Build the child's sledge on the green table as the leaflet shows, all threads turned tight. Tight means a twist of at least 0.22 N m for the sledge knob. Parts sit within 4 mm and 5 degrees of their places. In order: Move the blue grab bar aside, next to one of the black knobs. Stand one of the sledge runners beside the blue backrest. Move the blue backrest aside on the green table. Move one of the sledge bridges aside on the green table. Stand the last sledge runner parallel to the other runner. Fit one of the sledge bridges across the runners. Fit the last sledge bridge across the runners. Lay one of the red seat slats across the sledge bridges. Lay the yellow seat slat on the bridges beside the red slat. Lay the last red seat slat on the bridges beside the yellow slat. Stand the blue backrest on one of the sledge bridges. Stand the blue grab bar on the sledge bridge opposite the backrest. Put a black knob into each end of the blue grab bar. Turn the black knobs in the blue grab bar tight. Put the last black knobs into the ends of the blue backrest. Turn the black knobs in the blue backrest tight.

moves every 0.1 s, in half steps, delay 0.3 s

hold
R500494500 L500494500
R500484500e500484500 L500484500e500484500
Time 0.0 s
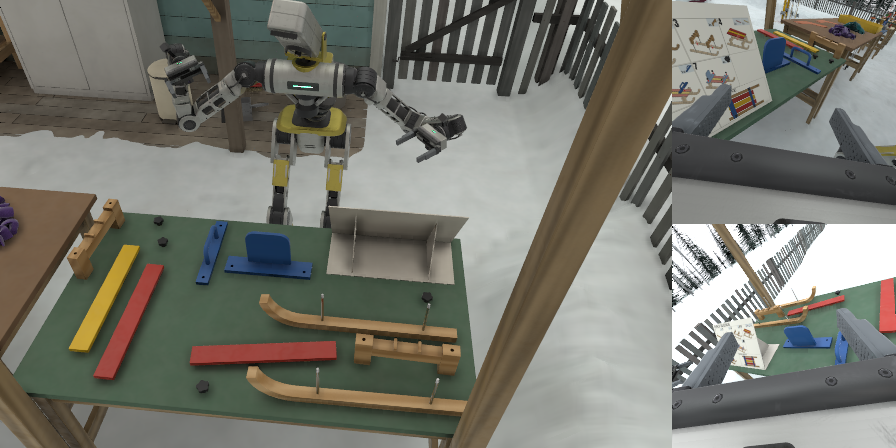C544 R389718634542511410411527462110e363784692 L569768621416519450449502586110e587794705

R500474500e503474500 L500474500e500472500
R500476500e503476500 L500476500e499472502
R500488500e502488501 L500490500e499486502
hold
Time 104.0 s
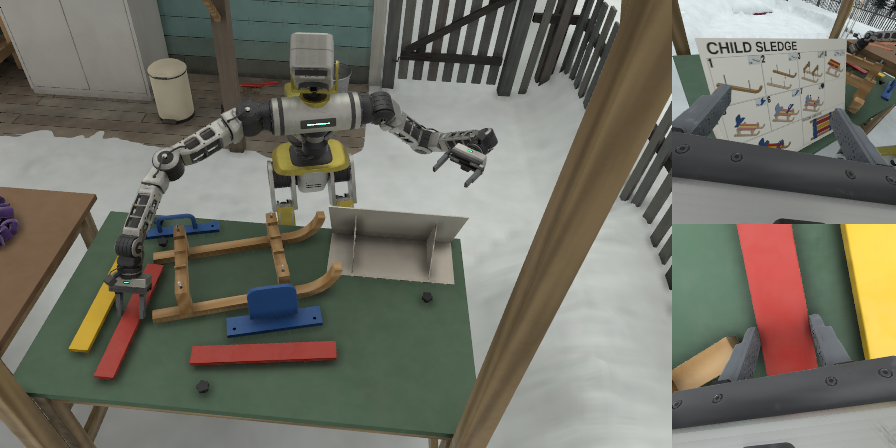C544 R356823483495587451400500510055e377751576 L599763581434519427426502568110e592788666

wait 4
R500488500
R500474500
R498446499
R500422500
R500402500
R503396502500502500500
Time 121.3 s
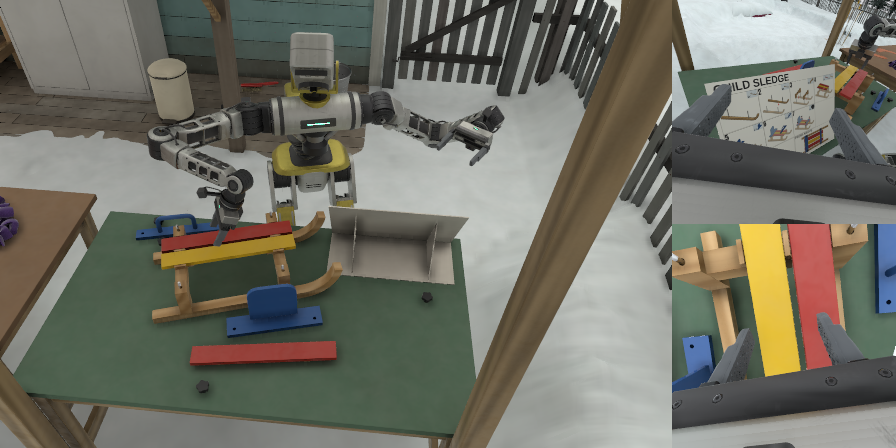C544 R416784531457590492471495596070e376729576 L599742581434519428426502568110e603777662

R422428532474486501500 L500398500
R428430534475486504500 L500398500
R441442529479488505500 L500398500
R458456524485492504500 L500404500
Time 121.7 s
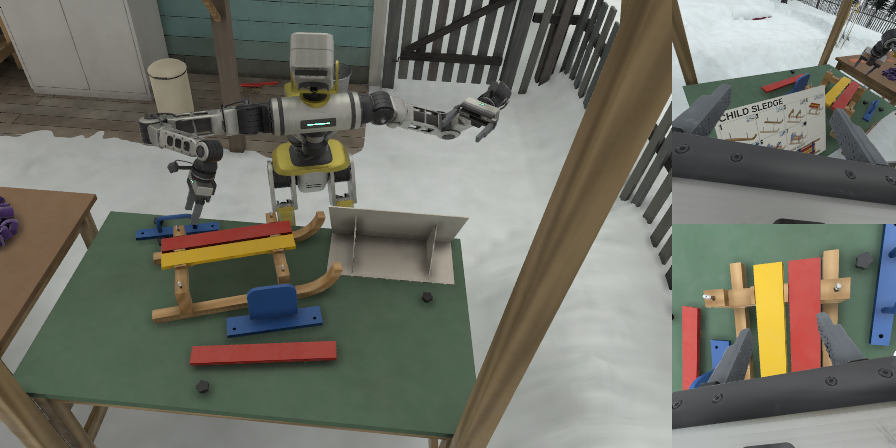C544 R397767537467589470460515590070e363735601 L599717581434519428426502568110e612764658

R476476512490496503500 L498422499
L498444499
L501472498
hold
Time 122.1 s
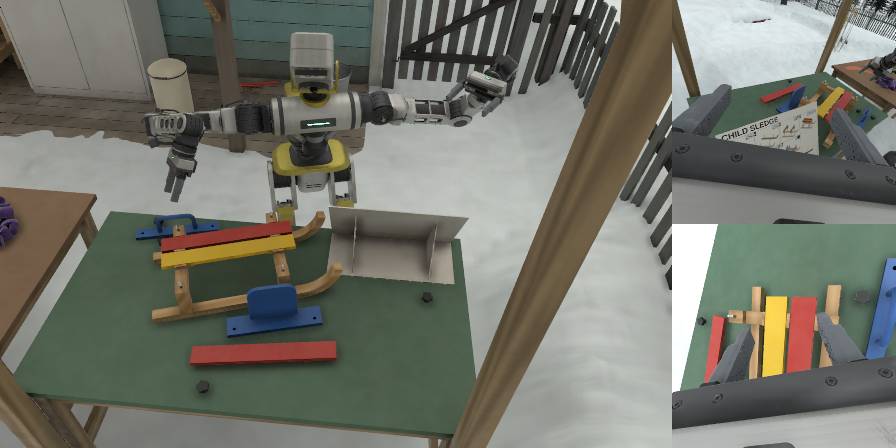C544 R384755543468583454452528583070e361743618 L599696581434519427426502568110e617747654

L500500500
hold
hold
B500500496
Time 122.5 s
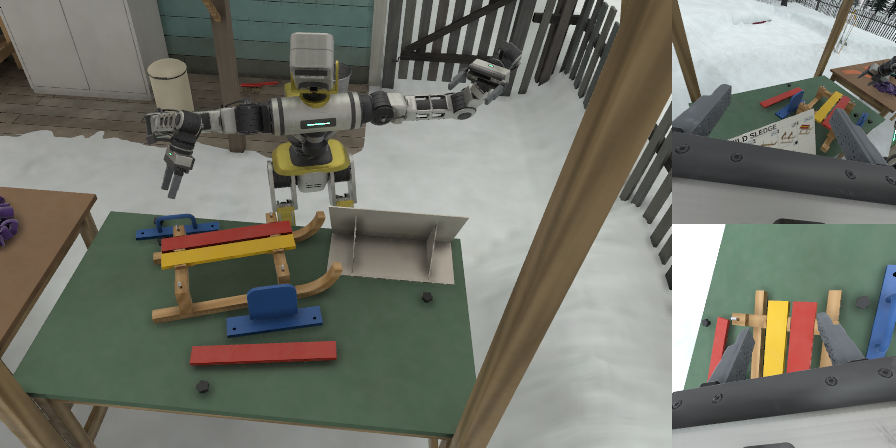C544 R383754544468582452451529582070e361744619 L599688581434519427426502568110e618740653

B500500489
L500500500 B500500481
R500500500 B500500473
R499500502 B500500465
L498500499 B500500457
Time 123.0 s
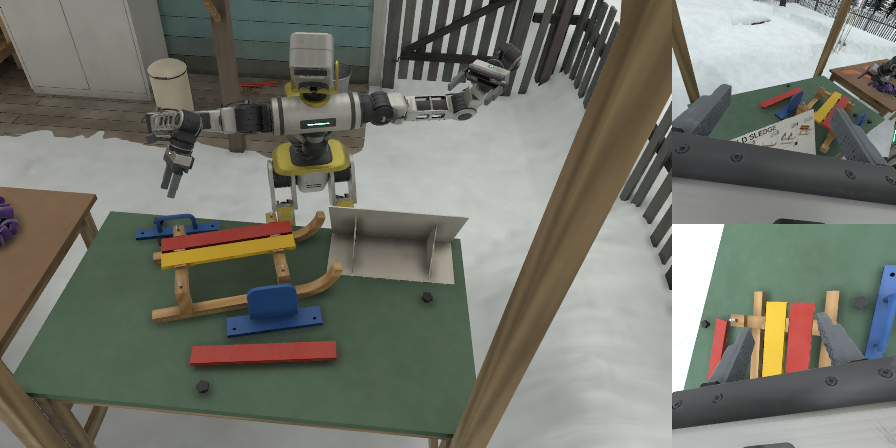C544 R382754545467582453452529583070e361744621 L598688579433519428427502569110e618740651

B500500450
B500500444
B500500438
R499500502 L498500499 B500500433
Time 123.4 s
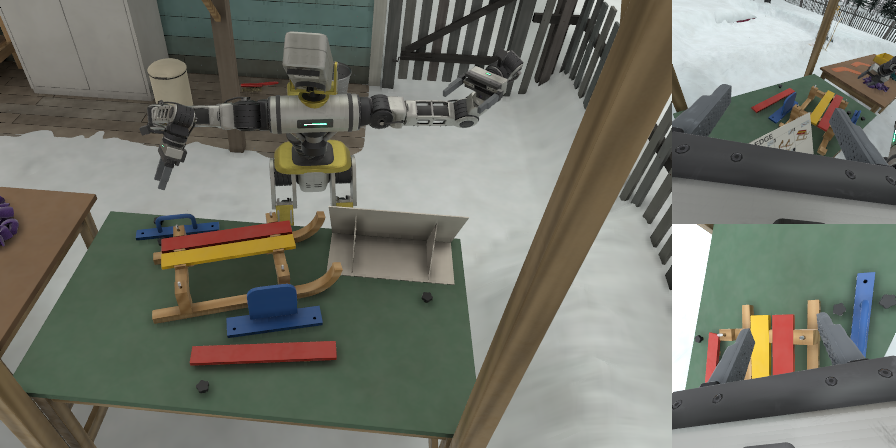C544 R373754556463582456461529587070e359744634 L591688569426519435434502575110e618740638

B500500428
R499500502500502500500 B500500424
R500500500 B500500420
B500500418
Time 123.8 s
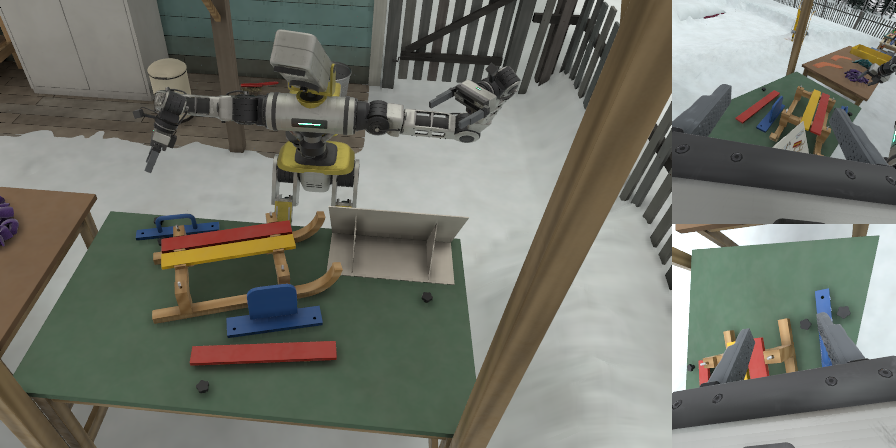C544 R359754578455582463477529593070e360744657 L576688551416519449449502586110e615740615

B500500416
B500500415
B500500414
B500500415
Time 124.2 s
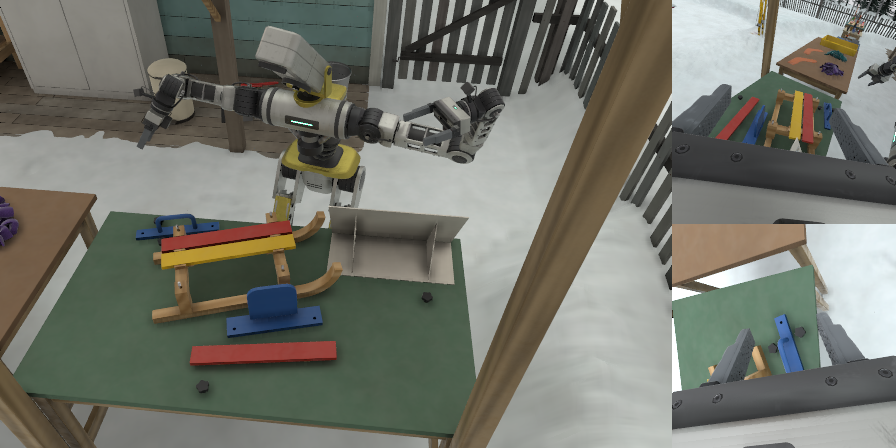C544 R349754606449582474497529596070e366744686 L556688535407519468467502595110e605740586

B500500417
B500500419
B501500422
B501500426
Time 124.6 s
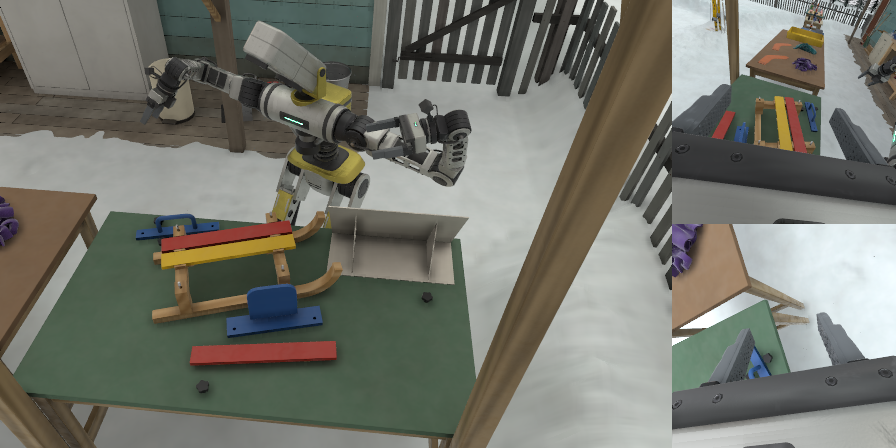C544 R344754646443582489524529593070e381744715 L523688520402519495495502600110e587740558

B500500430
L501500498 B499500435
B500500441
B500500447
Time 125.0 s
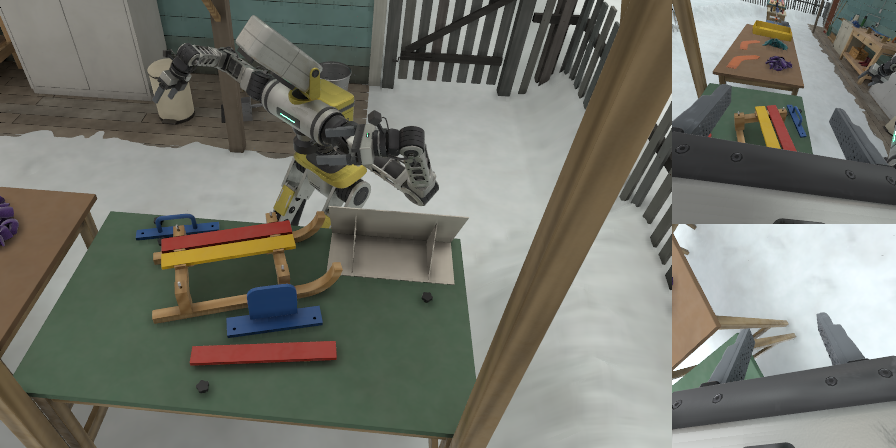C544 R348754679442582502545529585070e401744737 L494688515403519518518502598110e565740537

B500500453
L502500501 B500500460
R500500497 B500500468
B500500476
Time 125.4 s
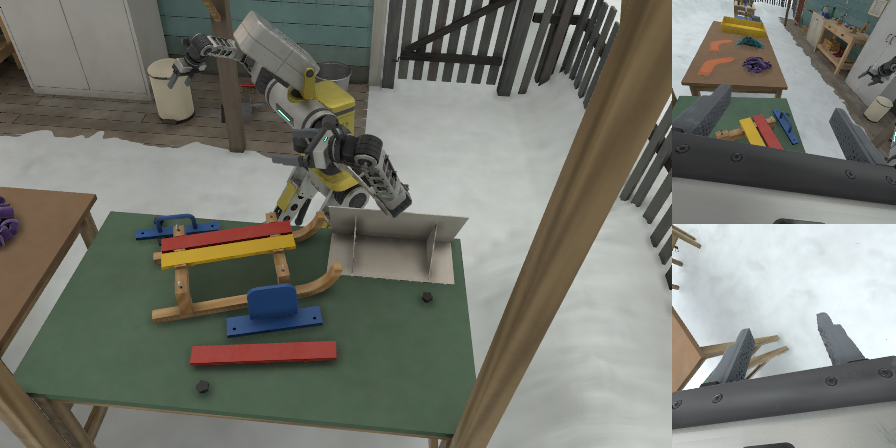C544 R357754703444582513559529575070e419744751 L471688516408519535536502593110e545740525

L503500500 B500500485
B500500493
R498500499500498500500
hold
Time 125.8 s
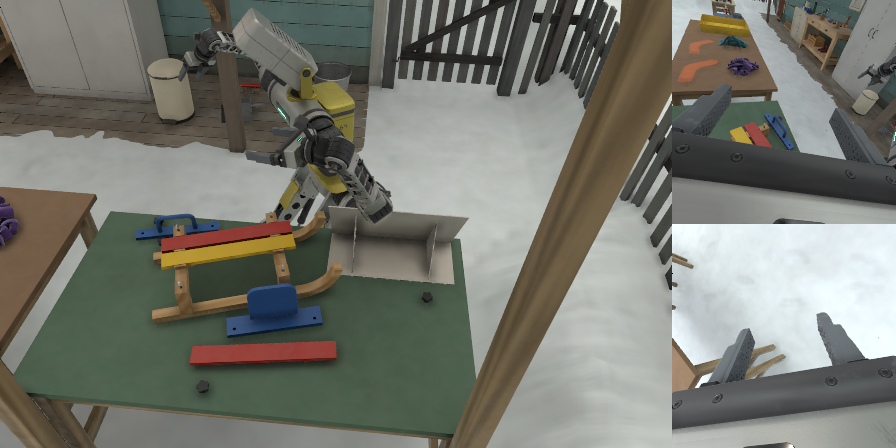C544 R363754715445582518566529570070e430744758 L459688518412519543544502590110e533740520

R500500500
hold
hold
L500500500500500500470
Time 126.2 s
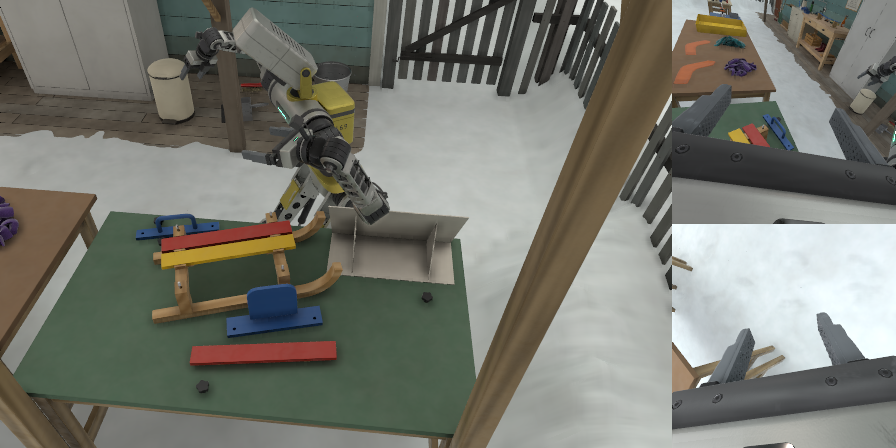C544 R365754717445582518567529569070e432744758 L457688518413519545546502589110e532740519

hold
hold
hold
hold
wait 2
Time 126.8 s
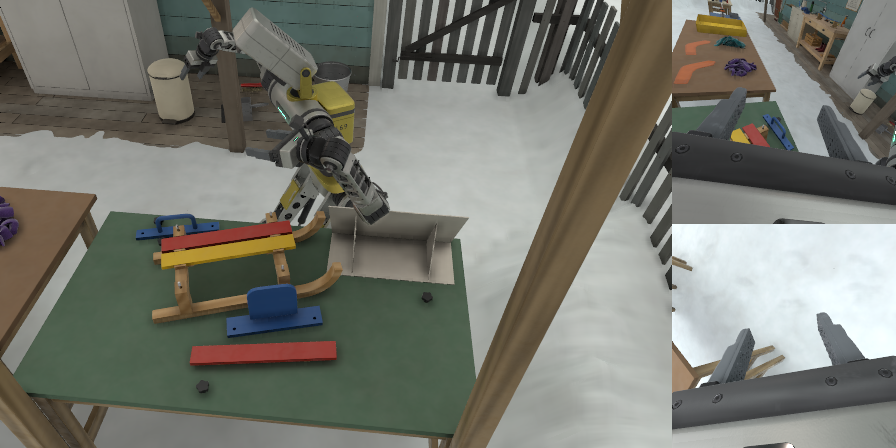C544 R365754717445582518566529569070e432744758 L457688518413519545546502589080e532740519

L498500499
L497502498497500500500
L495504494496500502500
L492508491495500504500
L488510489492502504500
L485512487489502504500
L485514484486502505500
L483518480486502505500e494502498
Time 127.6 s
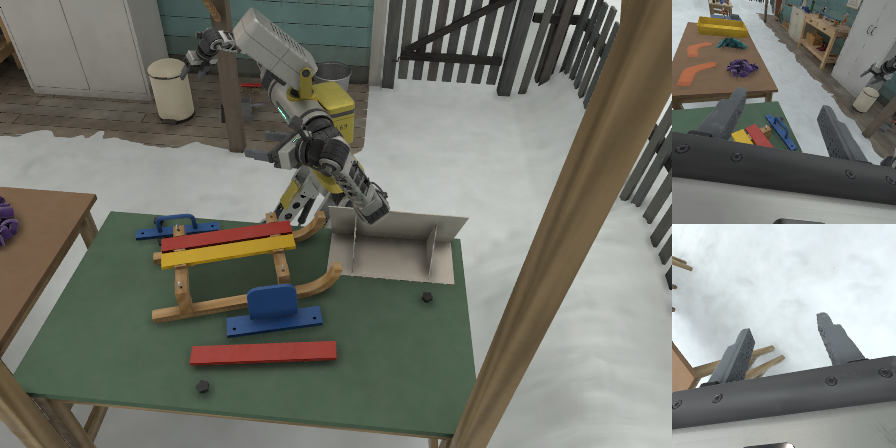C544 R365754717445582518566529569070e432744758 L456689518412519544546505589080e531740519

L479520477485502507500e492504497
L475522477482502507500e492502497
L475526474480502507500e492502497
L473530473477502508500e492504497
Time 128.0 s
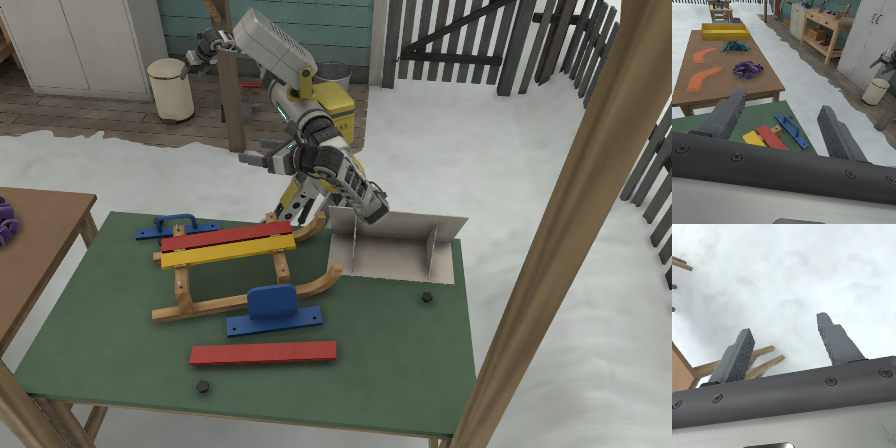C544 R365754717445582518566529569070e432744758 L453692514412520544547515587080e531740519

L471532471476502509500e492504497
L470536470474502508500e494504498
L469542467472502507500e492502497
L468546466470504507500e494502498
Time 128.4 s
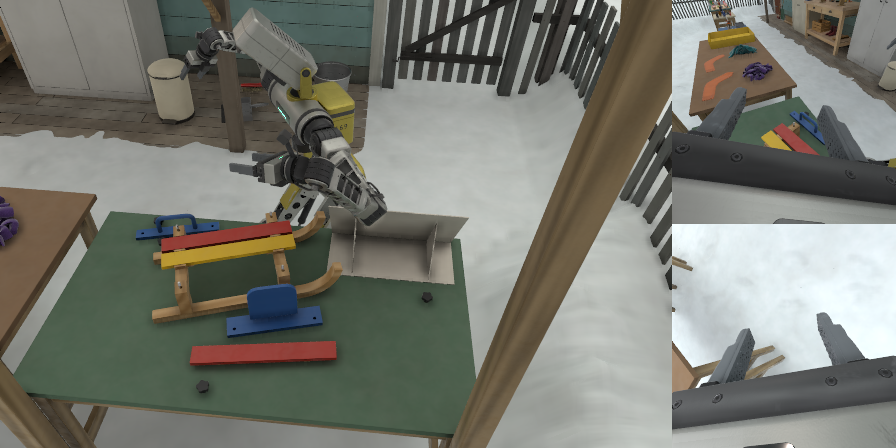C544 R365754717445582518566529569070e432744758 L447698509412521543547530583080e529741518

L468548466467504508500e492502497
L469552465465504507500e491500496
L471556466464504505500e492502497
L471562466461506506500e492502497
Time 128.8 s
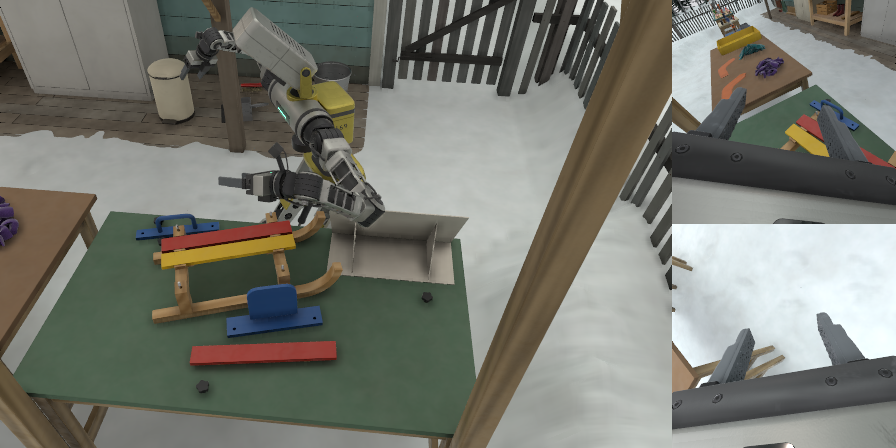C544 R365754717445582518566529569070e432743758 L442705503412524540547546575080e528741518

L472566464461506506500e491502496
L475568464459508505500e491500496
L476570465458508504500e491500496
L481572466457510501500e492498497
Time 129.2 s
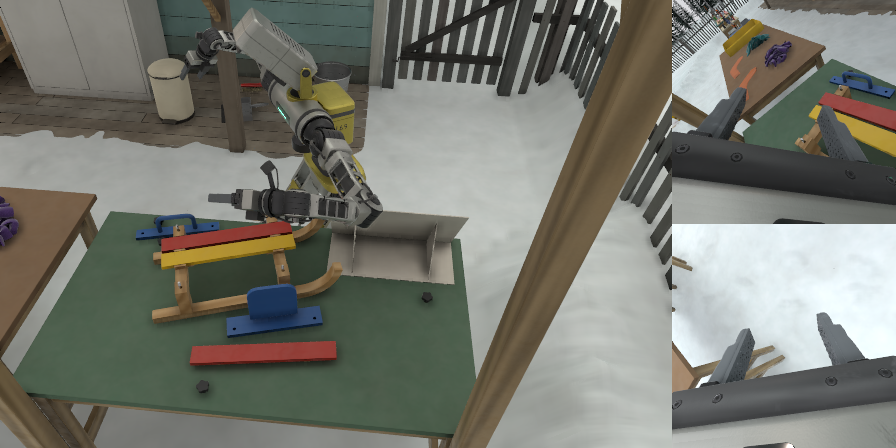C544 R365754717445582518566529569070e432744758 L434718495412530536546569556080e526741517

L485576467456512500500e492498497
L488576466454512498500e492500497
L491580468452514497500e495498496
L495578469452516497500e495496496
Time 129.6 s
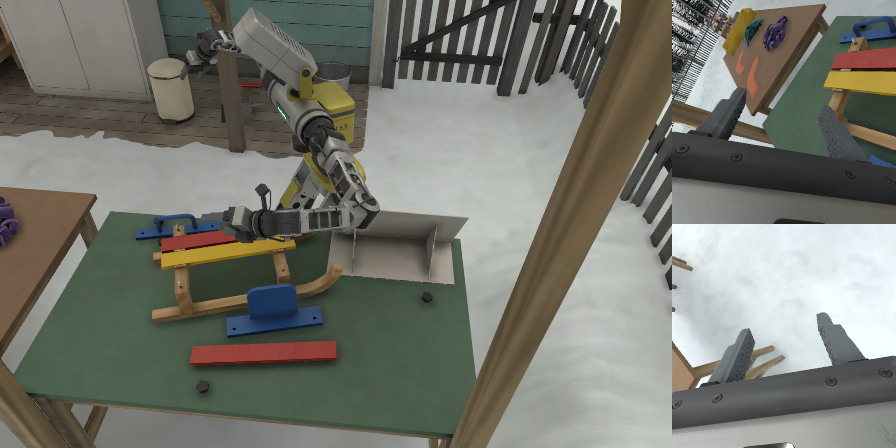C544 R365754717445582518566529569070e432743758 L429733487413538532547583530080e524742516

L502578467454518496500e495494496
L507580468455518494500e495494496
L511578468453520493500e495498496
L515576469454522491500e496502499
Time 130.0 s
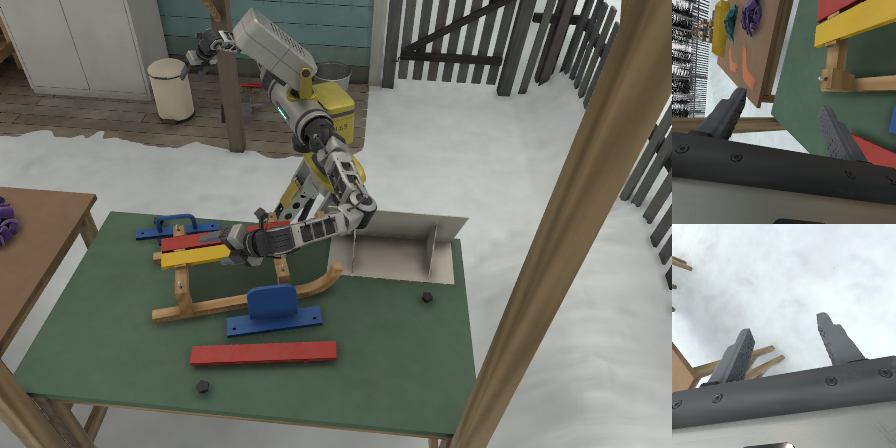C544 R365754717445582518566529569070e432744758 L427750481417549526549587495080e522741516

L519574471456522490500e497500498
L521572471458522489500e498494496
L526566472458524489500e497496498
L530562473461526489500e498496496
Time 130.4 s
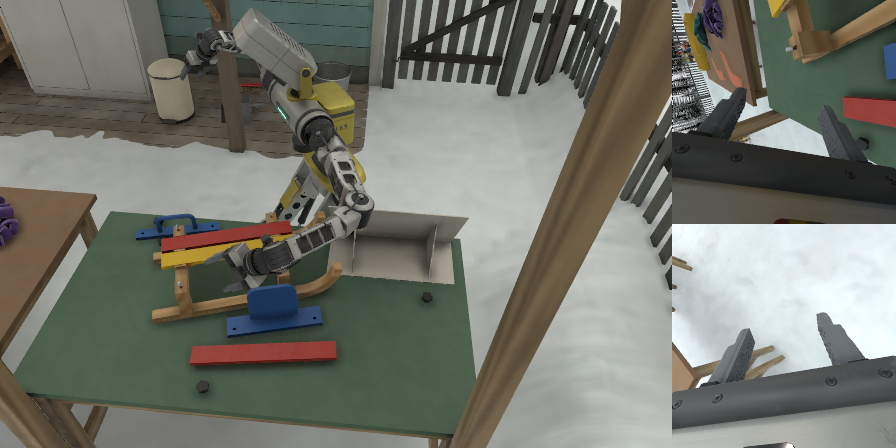C544 R365754717445582518566529569070e432744758 L429766474422560520549577460080e521741515

L533562475462526487500e500496497
L535554473465524487500e498498499
L536552475468524486500e500498497
L537550477470524487500e500498497
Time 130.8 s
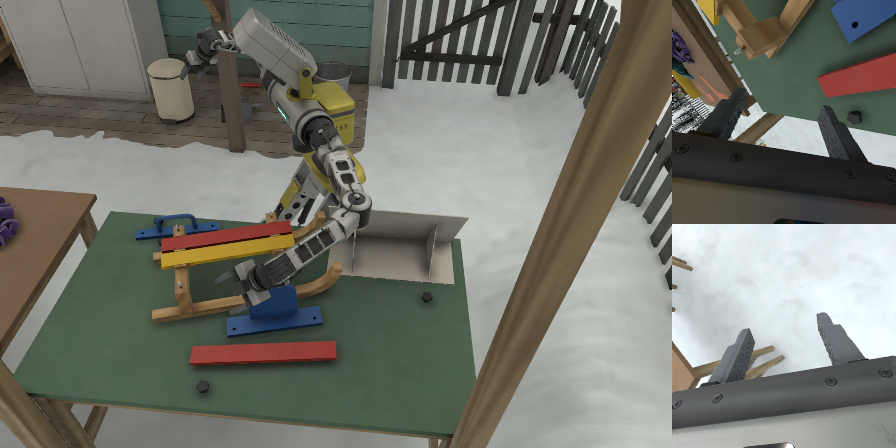C544 R365754717445582518566529569070e432744758 L434779469429569514545560434080e520740515

L534542478472524487500e500496497
L535538479475524487500e500494497
L534534481477522488500e501494498
L533530482478520489500e501498498
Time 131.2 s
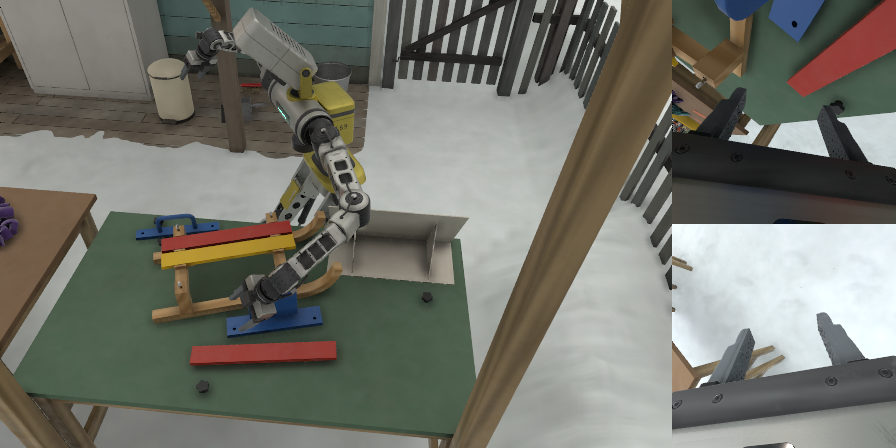C544 R365754717445582518566529569070e432743758 L442791462439579507534534412080e520739515

L532526484481518489500e503498500
L528524486486516489500e500498500
L526520489487514490500e501498498
L522516491489514492500e500498500
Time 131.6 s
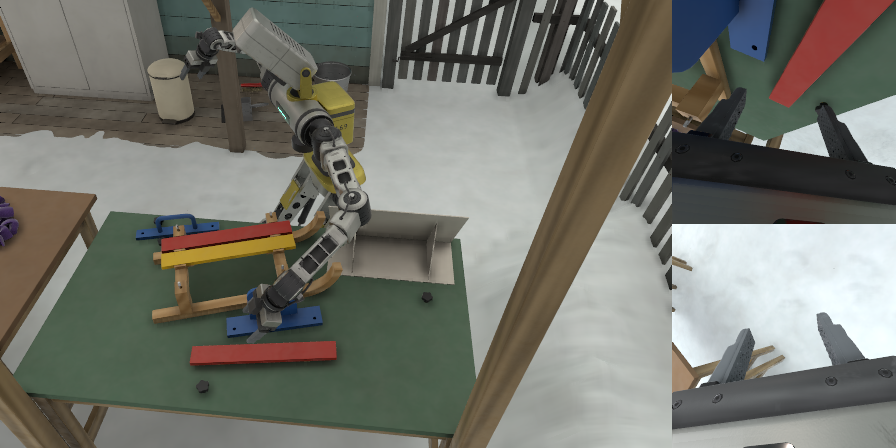C544 R365754717445582518566529569070e432744758 L449799458447585502521515403080e520739515

L519512491491510496500e501500498
L513510492494508495500e500498500
L511506496495506496500
L504502498
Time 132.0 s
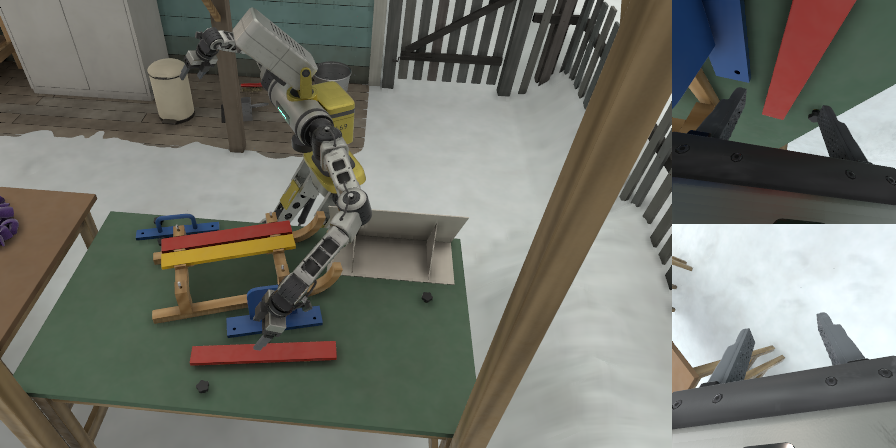C544 R365754717445582518566529569070e432743758 L455803456453588499510504401080e520738515

hold
hold
L500500500
hold
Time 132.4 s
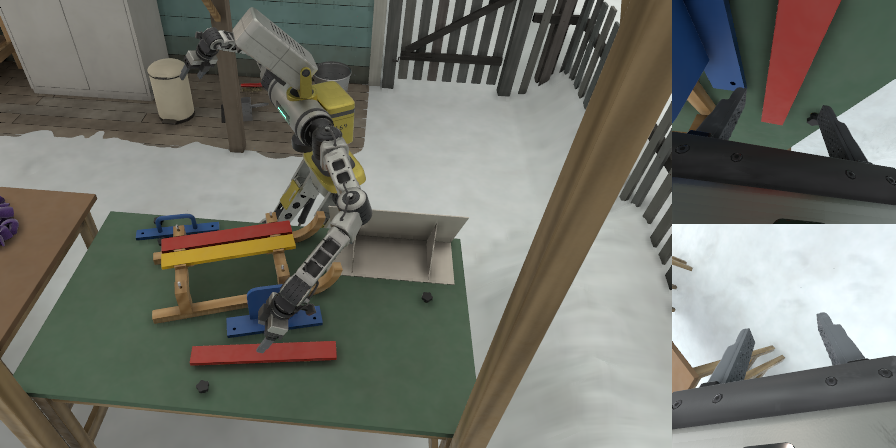C544 R365754717445582518566529569070e432743758 L457805455454589498506500400080e520738515

L500504500
L500522500
L498544499
L498558499
L500560497
L500554500
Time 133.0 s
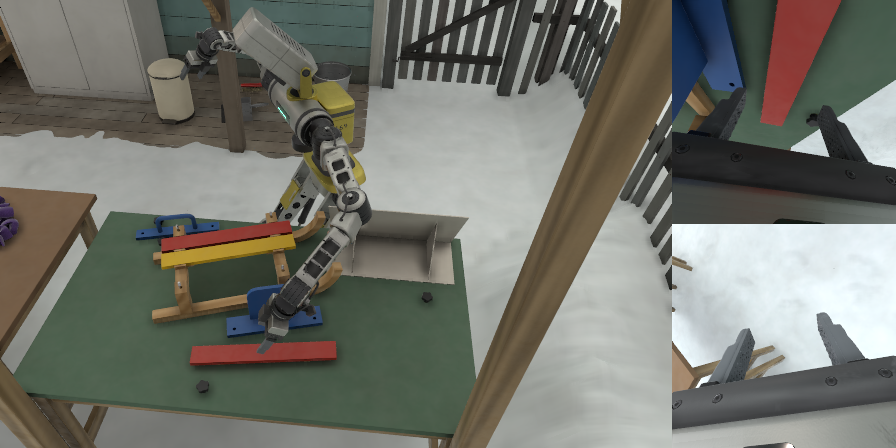C544 R365754717445582518566529569070e432743758 L457806454454589497506500400080e519739515

L500544500498500499500
L500530500
L500518500
L500510500
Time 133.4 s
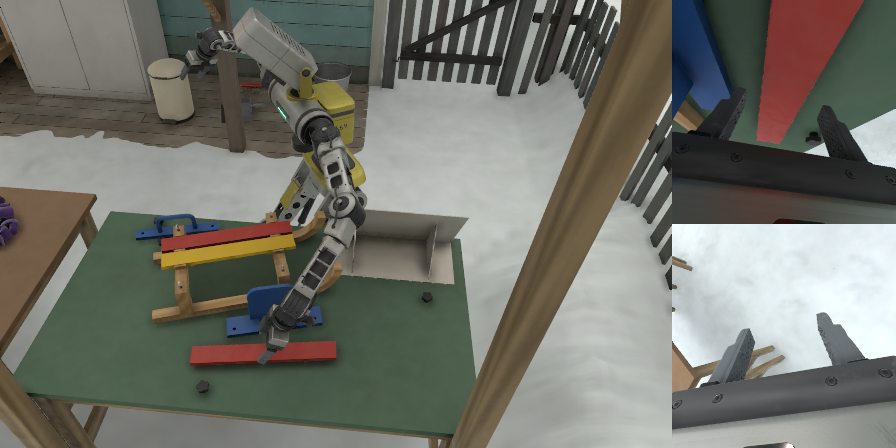C544 R365754717445582518566529569070e432743758 L457818454454589498506500400080e514742514

hold
hold
L500498500500500500460
L500498500500500500460
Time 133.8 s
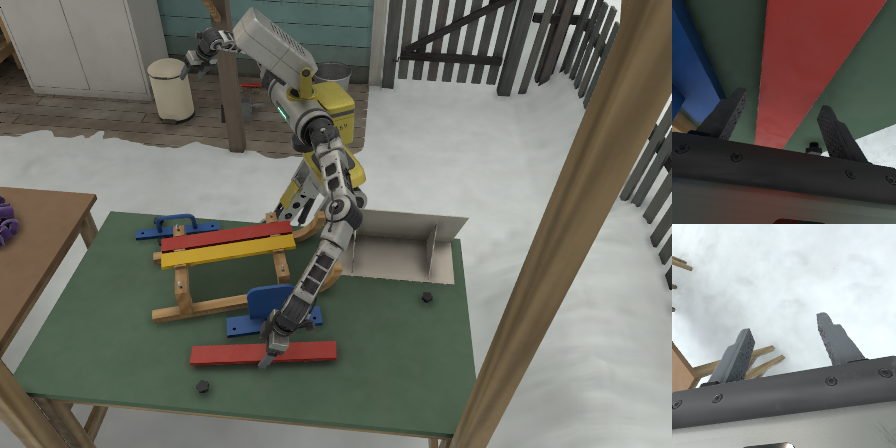C544 R365754717445582518566529569070e432743758 L457823454455589497506500400080e512744514

L500500500500500500460
L500500500500500500460
L500500500500500500490
L500500500500500500490
